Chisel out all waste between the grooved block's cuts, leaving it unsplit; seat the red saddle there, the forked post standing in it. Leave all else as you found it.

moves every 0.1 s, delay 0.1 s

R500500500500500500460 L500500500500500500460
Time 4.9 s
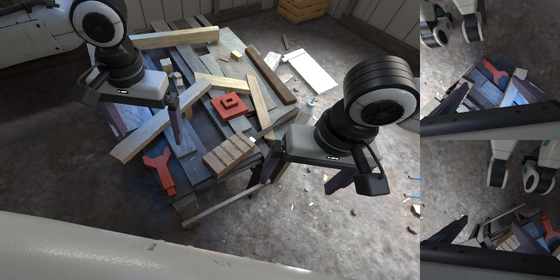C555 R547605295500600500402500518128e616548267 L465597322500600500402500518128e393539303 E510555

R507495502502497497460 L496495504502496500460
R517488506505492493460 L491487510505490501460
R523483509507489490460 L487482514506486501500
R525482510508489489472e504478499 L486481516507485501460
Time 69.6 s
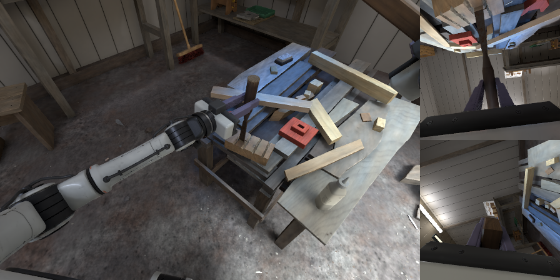C549 R608545358548500588473595515030e629533247 L534595377576509565435500576032e422590289 E510549

R498566498490499482500e489520516
R499438498508500520500e513476482
R503352499521500541500e523453466
R506331497526499549500e514452470
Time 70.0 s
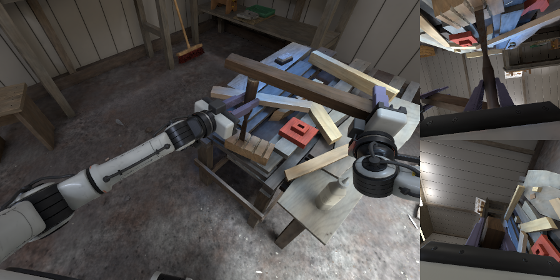C549 R608570358549499587496600503031e626540253 L534595377576509565435500576032e422590289 E510549

R505368496522499539500e506465483
R500441496511499519500
R499536502495500492500
R496617506481501466500e496529514
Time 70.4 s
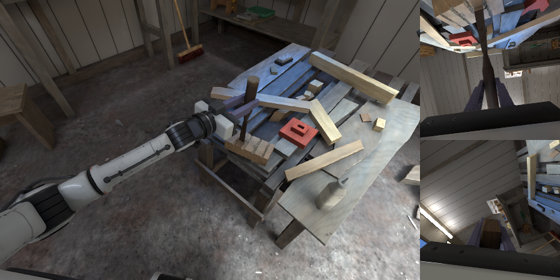C548 R609519356548499588449581529030e630526244 L534595377576509565435500576032e422591289 E510549

R495663505474500452500e488543526
R497668501473499451500e477552537
R498590498
R499461499505500513500e508485489
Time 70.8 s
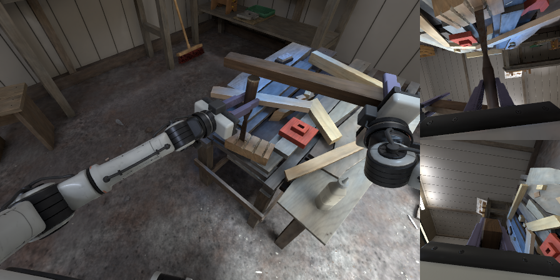C549 R608578358548499588507600497033e625543255 L533595377576509565435500576032e422591289 E510549

R501364500519500539500e522454468
R504331497526500549500e517452468
R505356495524499543500e507461480
R502425496513499524500e502480492
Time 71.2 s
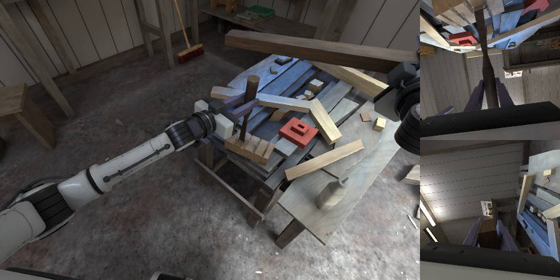C549 R609538358549499587467593519040e629531246 L534595377576509565435500576032e422590289 E510549

R500514501499500498500e499504502
R497602505484501472500e497528512
R494658506474500454500e490542524
R496670502473500450500e479549537
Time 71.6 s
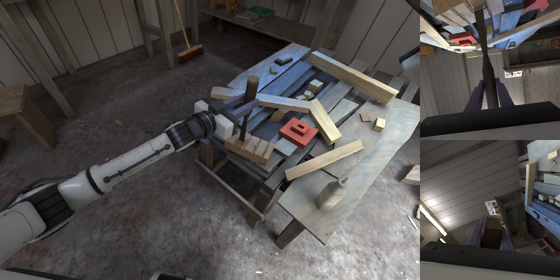C548 R609538358548500588466592519030e630531246 L534595377576509565435500576032e422591289 E510549

R498612498482499467500
R499485498501499506500
R500411499511500526500e517468476
R498456500504500510500
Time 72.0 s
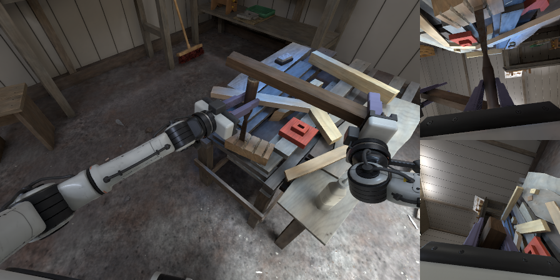C549 R607584358548500588510599495038e625543253 L534595377576509565435500576032e422590289 E510549

R498525501495499492500
R501535501494500491500
R499509500
hold
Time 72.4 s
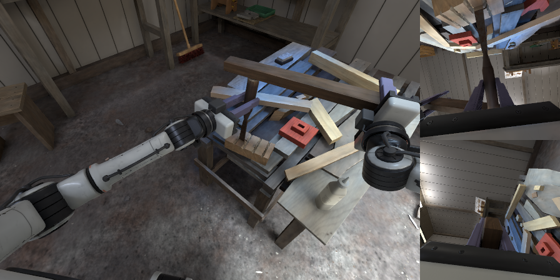C549 R607572358547500588501600499030e626541252 L533594377576509565435500576032e422590289 E510549

hold
R501451500508500514500e507485488
R502402500516500529500e513471478
R502378498521499537500e510465478
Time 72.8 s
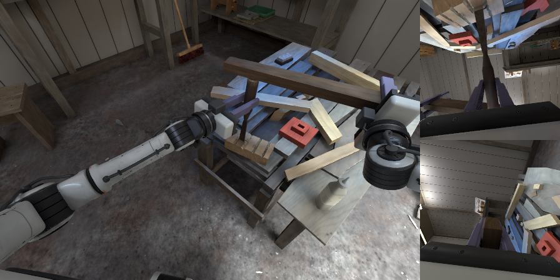C549 R607566357548501588494600502033e627539250 L533595377576509565435500576032e422590289 E510549

R501390498520499536500e505472487
R501426498514499525500e502482493 L499502500
R500477500505499509500e501494497
R500562502491500484500e499516504
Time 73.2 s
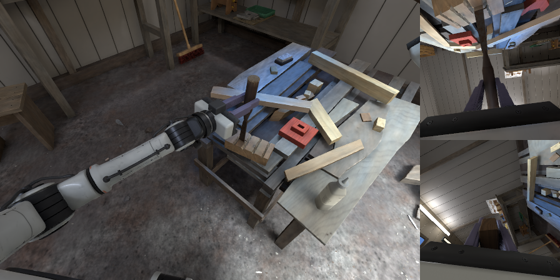C549 R608522357546498589452584526034e630527244 L534595377576509565435500576032e422590289 E510549

R497635504478501462500e494535516 Le499498501
R496671503472500451500e485548530
R498651499476499455500e477549535
R498539498494499490500e494511509
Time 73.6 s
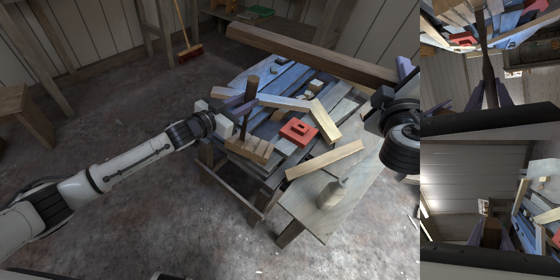C549 R607568358547501588496600501031e627540251 L533595377576509565435500576032e422590289 E510549

R500416499510500524500e515470478
R502341500522500543500e521450466 Le499499501
R503332497526499548500e512452473 L500503500
R502380496520499536500
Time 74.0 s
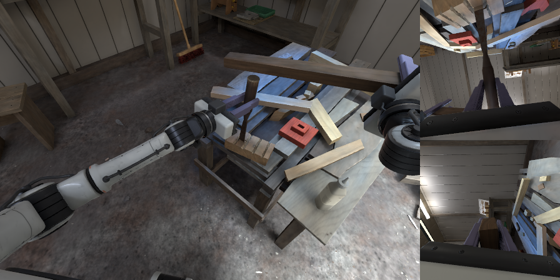C549 R608550358547500588477597512040e629534247 L533595377576509565435500576032e422590289 E510549

R500457497508500515500
R501554503493501487500
R496630505480500462500e496534514 Le499498501
R496669503472500451500e487543528
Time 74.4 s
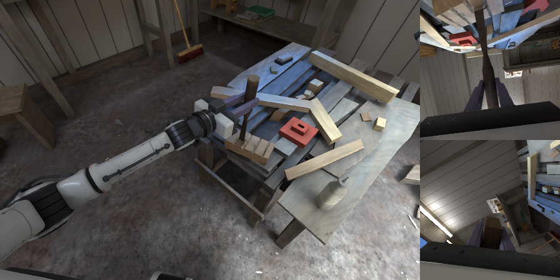C548 R608527357547499588456587524030e630528245 L534594377576509565435500576032e422590290 E510549

R498663499473499452500e476551537
R499565498490499482500e489523515
R499437498509500519500e512479482
R501350500522500541500e521453468
